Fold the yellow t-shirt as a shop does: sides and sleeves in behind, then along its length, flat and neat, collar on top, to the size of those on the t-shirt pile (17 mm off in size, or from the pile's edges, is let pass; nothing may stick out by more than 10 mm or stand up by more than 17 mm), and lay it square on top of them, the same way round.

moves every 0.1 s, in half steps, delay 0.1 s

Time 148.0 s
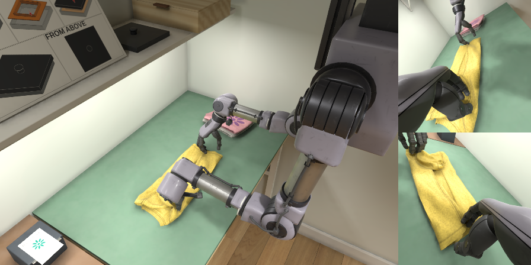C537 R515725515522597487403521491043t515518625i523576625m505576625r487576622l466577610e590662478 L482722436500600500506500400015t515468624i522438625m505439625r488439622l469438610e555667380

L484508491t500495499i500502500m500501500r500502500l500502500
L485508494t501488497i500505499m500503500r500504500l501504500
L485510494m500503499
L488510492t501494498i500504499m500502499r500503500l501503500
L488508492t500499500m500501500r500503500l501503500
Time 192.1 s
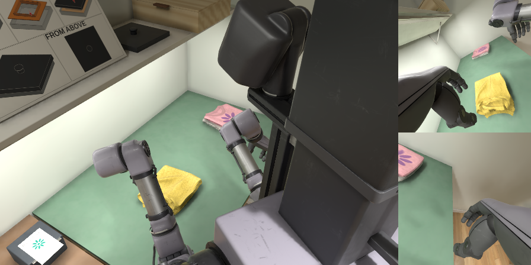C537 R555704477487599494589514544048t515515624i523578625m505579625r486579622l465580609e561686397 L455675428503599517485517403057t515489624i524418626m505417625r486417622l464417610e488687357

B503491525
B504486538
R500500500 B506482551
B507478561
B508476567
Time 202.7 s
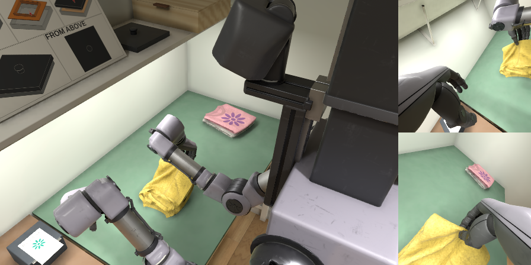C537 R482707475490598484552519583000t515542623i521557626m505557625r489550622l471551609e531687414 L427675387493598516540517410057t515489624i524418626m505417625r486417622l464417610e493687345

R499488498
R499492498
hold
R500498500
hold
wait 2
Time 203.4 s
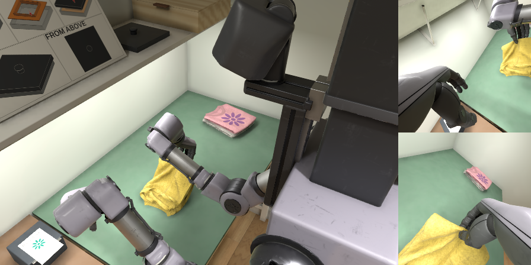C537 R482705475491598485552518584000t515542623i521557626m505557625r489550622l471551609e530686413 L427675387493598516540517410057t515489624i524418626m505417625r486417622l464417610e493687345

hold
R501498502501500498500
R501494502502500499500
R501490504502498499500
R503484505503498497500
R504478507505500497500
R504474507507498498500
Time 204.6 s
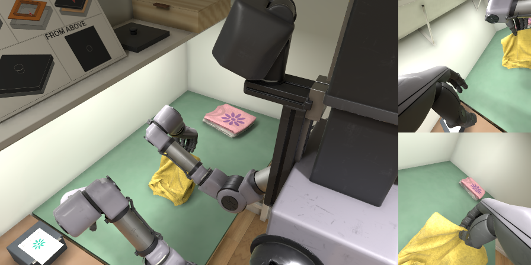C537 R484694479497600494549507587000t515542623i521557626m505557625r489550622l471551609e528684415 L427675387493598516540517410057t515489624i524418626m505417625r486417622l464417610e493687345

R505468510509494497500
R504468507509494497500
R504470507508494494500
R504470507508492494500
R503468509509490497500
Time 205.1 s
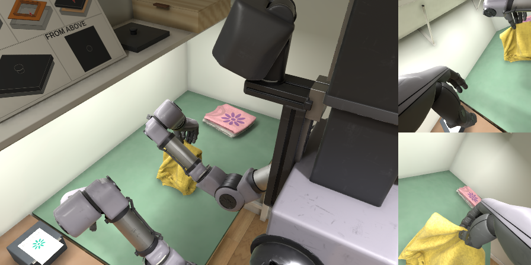C537 R486686481501600502543498590000t515542623i521557626m505557625r489550622l471551609e526683415 L427675387493598516540517410057t515489624i524418626m505417625r486417622l464417610e493687345

R502470507509490497500
R502470509509490497500
R500470508507488496500
R502470509507486496500
R500472508509486498500
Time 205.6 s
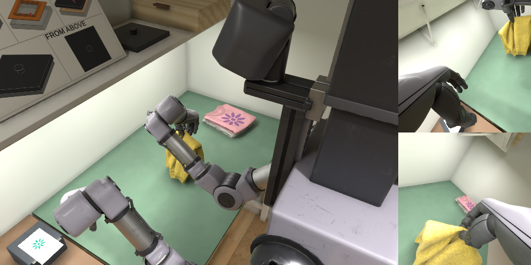C537 R486677484504599510534489594000t515542623i521557626m505557625r489550622l471551609e525681415 L427675387493598516540517410057t515489624i524418626m505417625r486417622l464417610e493687345

R500476506509488498500
R501480504507490498500
R499484504504492499500
R499490502
R499494502502496501500
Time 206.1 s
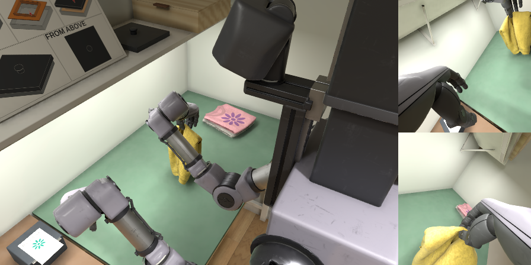C537 R486672486504599516524483596000t515542623i521557626m505557625r489550622l471551609e525681415 L427675387493598516540517410057t515489624i524418626m505417625r486417622l464417610e493687345

hold
hold
hold
hold
hold
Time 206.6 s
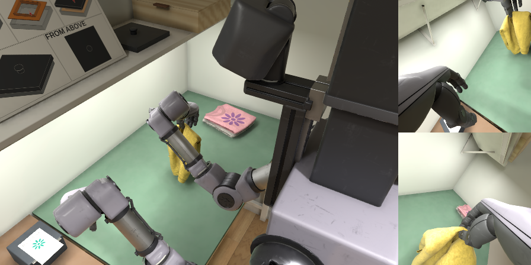C537 R486671486504599517523483596000t516542623i521557626m505557625r489550622l471551609e525681415 L427675387493598516540517410057t515489624i524418626m505417625r486417622l464417610e493687345

hold
hold
hold
hold
hold
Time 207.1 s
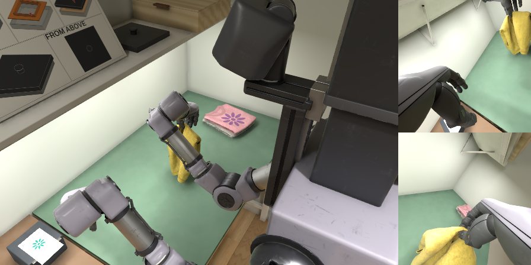C537 R486671486504599517523483596000t516542623i521557626m505557625r489550622l471551609e525681415 L427675387493598516540517410057t515489624i524418626m505417625r486417622l464417610e493687345

hold
hold
hold
R498498501500498500500
R495498503501496498500
R493498504502492499500
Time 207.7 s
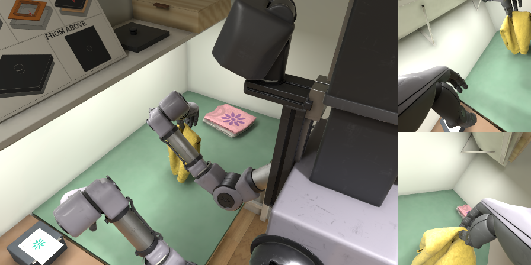C537 R486671486504599517522483596000t516542623i521557626m505557625r489550622l471551609e525681415 L427675387493598516540517410057t515489624i524418626m505417625r486417622l464417610e493687345

R490498505502488501500
R485496508502482501500
R482494511504478499500
R479494515504474499500
R477496514504474501500
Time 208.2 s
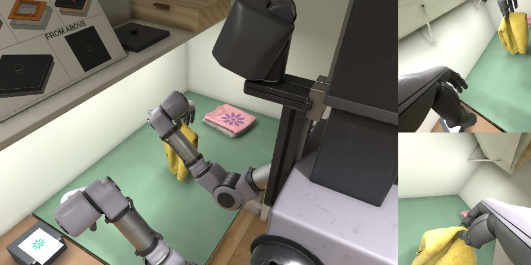C537 R482670488502598520507480598000t516542623i521557626m505557625r489550622l471551609e525681415 L427675387493598516540517410057t515489624i524418626m505417625r486417622l464417610e493687345

R477496514504472501500
R477496514504472501500
R477496514504472501500
R477496514506472502500
R479498515506472502500
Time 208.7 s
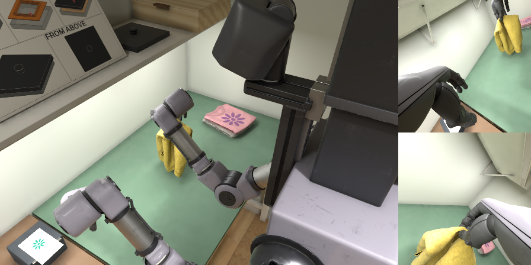C537 R476669492497597522484477596000t515543623i521557626m505556625r489550622l471551609e526682418 L427675387493598516540517410057t515489624i524418626m505417625r486417622l464417610e493687345

R479498515504474501500
R477498514503474503500
R477498514503474503500
R479500515504472501500
R479500515504472501500
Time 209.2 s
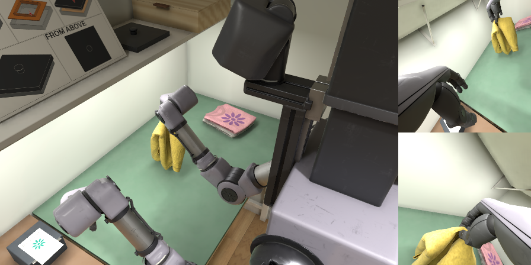C537 R470669496489596524461473588000t515543623i521557626m505556625r489550622l471551609e529683422 L427675387493598516540517410057t515489624i524418626m505417625r486417622l464417610e493687345

R478500517503474503500
R477500514503474503500
R477498514503472503500
R479500515503474503500
R479500515503474503500
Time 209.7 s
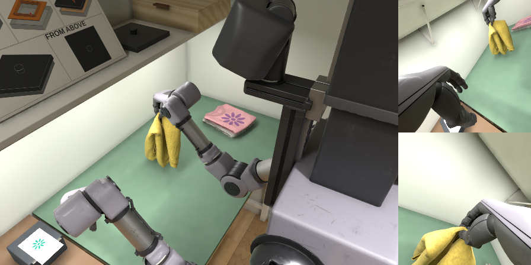C537 R463669500482595524441470575000t515543623i521557626m505556625r489550622l471551609e532682429 L427675387493598516540517410057t515489624i524418626m505417625r486417622l464417610e493687345

R479500515503474505500
R481498515501476504500
R481500513501478502500
R485500510501482502500
R489500507501486502500
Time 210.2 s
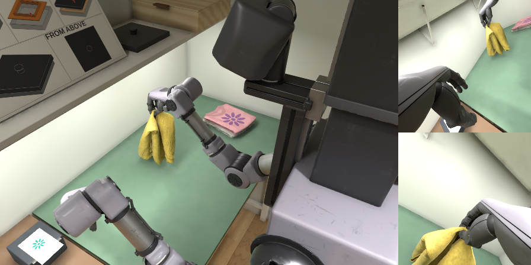C537 R458669504474594521426467559000t515543622i521557626m505556625r489550622l471551609e535680437 L427675387493598516540517410057t515489624i524418626m505417625r486417622l464417610e493687345

R494500507501490502500
R494500505500494500500
R498500501500498500500
hold
hold
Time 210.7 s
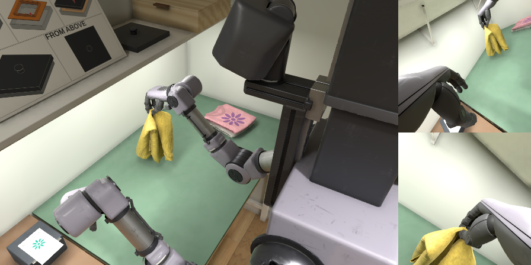C537 R455669505472594519422466552000t515543622i521557626m505556625r489550622l471551609e536679440 L427675387493598516540517410057t515489624i524418626m505417625r486417622l464417610e493687345

hold
hold
hold
hold
hold
hold
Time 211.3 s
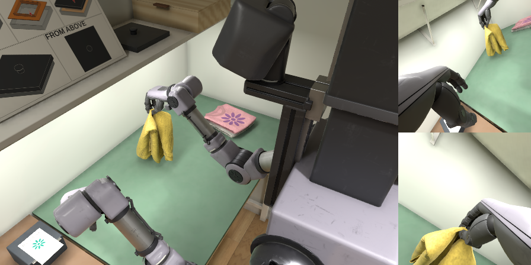C537 R456669505471594519422466552000t515543622i521557626m505556625r489550622l471551609e537679440 L427675387493598516540517410057t515489624i524418626m505417625r486417622l464417610e493687345

hold
hold
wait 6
R502500499
R505502497500498500500
R510506495
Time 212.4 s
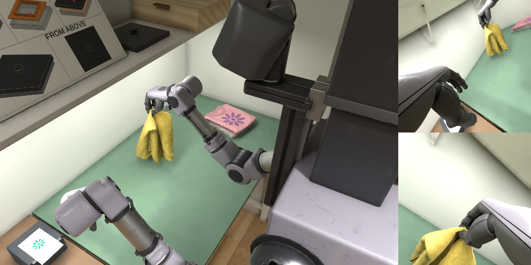C537 R456669505471594519422466552000t515543622i521557626m505556625r489550622l471551609e537680440 L427675387493598516540517410057t515489624i524418626m505417625r486417622l464417610e493687345

R515508490
R520510487501498502500
R525514485501496502500
R530518482501496502500
R531520480501496502500
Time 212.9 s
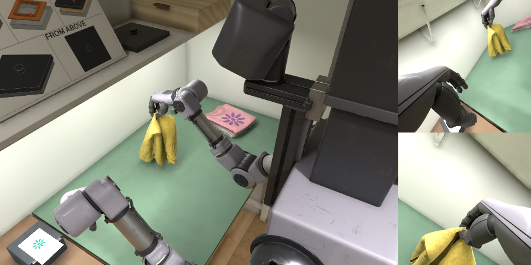C537 R461672501470593519421464550000t515543622i521557626m505556625r489550622l471551609e544686438 L427675387493598516540517410057t515489624i524418626m505417625r486417622l464417610e493687345

R531522480501498502500
R532522482501500502500
R532524482
R531526480501500502500
R531526480
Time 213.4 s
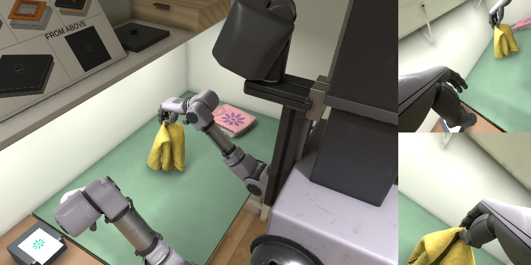C537 R469678497468592520421462549000t515543622i521557626m505556625r489550622l471551609e553691435 L427675387493598516540517410057t515489624i524418626m505417625r486417622l464417610e493687345

R531528480501500502500
R530530482
R530530482501500502500
R530528482
R530530482501498502500
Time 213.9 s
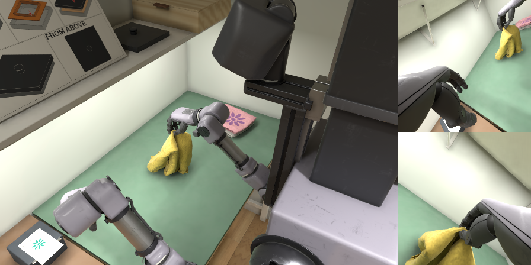C537 R477685492466591522422459548000t515543622i521557626m505556625r489550622l471551609e566697431 L427675387493598516540517410057t515489624i524418626m505417625r486417622l464417610e493687345

R530530482
R530530482501500502500
R528530483
R526532483501500502500
R528532483501500502500
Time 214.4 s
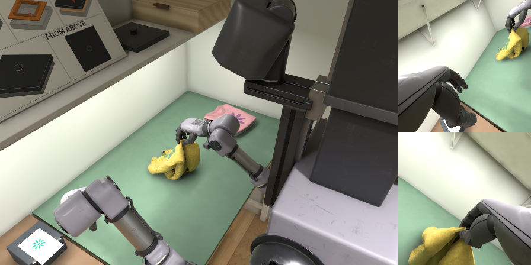C537 R486694486463590523423457547000t515543622i521557626m505556625r489550622l471551609e582701424 L427675387493598516540517410057t515489624i524418626m505417625r486417622l464417610e493687345

R528532483501500502500
R528532483
R528532483501500502500
R528532483
R526532483501500502500
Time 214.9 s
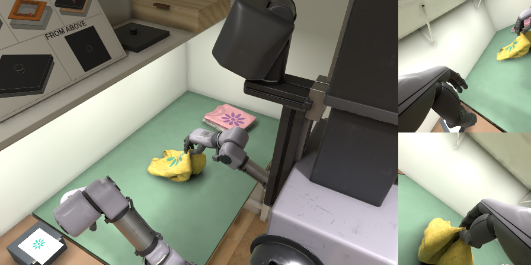C537 R493702482461589524424455547000t515543622i521557626m505556625r489550622l471551609e592702419 L427675387493598516540517410057t515489624i524418626m505417625r486417622l464417610e493687345

R526532483
R528532483501500502500
R530530484
R528530483501500502500
R528532481
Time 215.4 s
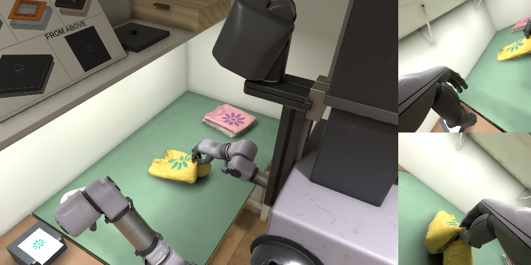C537 R500710478460588525425453546000t515543622i521557626m505556625r489550622l471551609e603702413 L427675387493598516540517410057t515489624i524418626m505417625r486417622l464417610e493687345

R528530481499500502500
R526528483499500502500
R523526486501500502500
R520522489
R517516491
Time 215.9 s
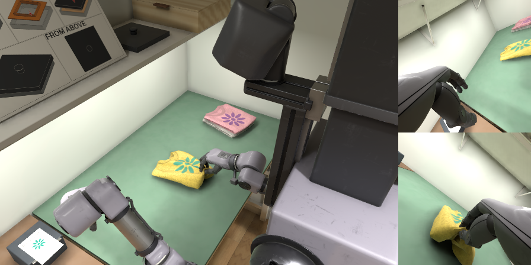C537 R507718473458587526426451546000t515543622i521557626m505556625r489550622l471551609e613699406 L427675387493598516540517410057t515489624i524418626m505417625r486417622l464417610e493687345

R512512493
hold
R502504499
hold
hold
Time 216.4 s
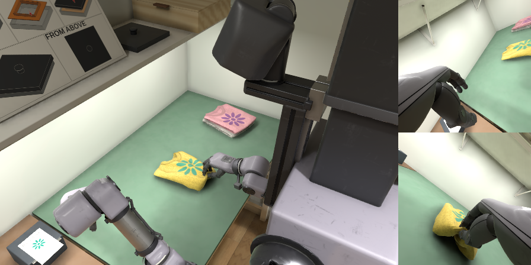C537 R510721471458587526426450546000t515543622i521557626m505556625r489550622l471551609e616698405 L427675387493598516540517410057t515489624i524418626m505417625r486417622l464417610e493687345

hold
hold
hold
R500500500502500501500
hold
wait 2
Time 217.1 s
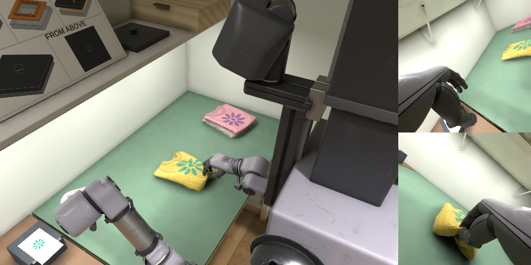C537 R510721471458587527426450545000t515543622i521557626m505556625r489550622l471551609e616698404 L427675387493598516540517410057t515489624i524418626m505417625r486417622l464417610e493687345

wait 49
B497500500
B487500500
B473500499
B459501499
B449501499
B443500500
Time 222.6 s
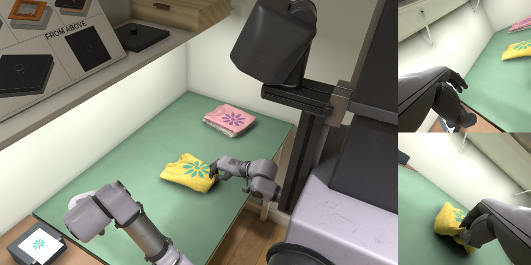C537 R521721465458587527426450545000t515543622i521557626m505556625r489550622l471551609e630698396 L438675380493599516540517410057t515489624i524418626m505417625r486417622l464417610e507687337

B439500500
B441500499
B445501499
B452501500
B463500500
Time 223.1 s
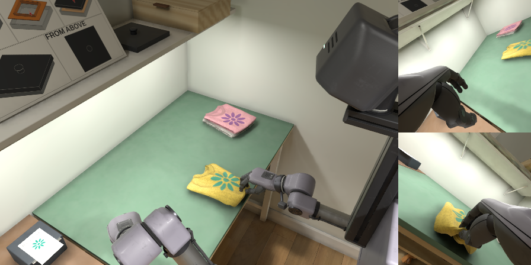C537 R546721450458587527426450546000t515543622i521557626m505556625r489550622l471551609e652698382 L463675366493598516539517410057t515489624i524418626m505417625r486417622l464417610e529687324

B477500499
hold
hold
hold
hold
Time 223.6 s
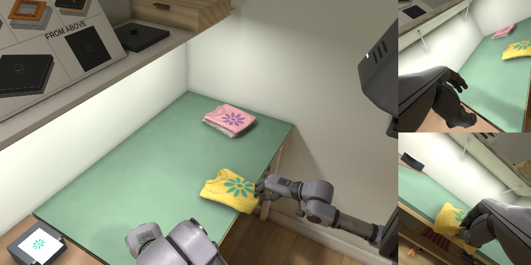C537 R555721444458586527427450546000t515543622i521557626m505556625r489550622l471551609e661698377 L472675360493598516539517410057t515489624i524418626m505417625r486417622l464417610e538687318

hold
hold
hold
hold
hold
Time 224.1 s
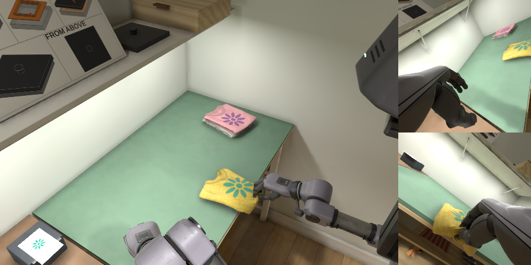C537 R555721444458587527427450546000t515543622i521557626m505556625r489550622l471551609e661698377 L472675360493598516539517410057t515489624i524418626m505417625r486417622l464417610e538687318

R505504497t503521490i499482493m500493497l500501500
R508508494t501511496i499489496m500496498r500503500l499503500
R508508494t500495501i500500499m500503500r499510500l498509500
R505506497t500494502m500501500r499507500l499504500
R505504497t500490502i500504499m500505500r499507500l499505500
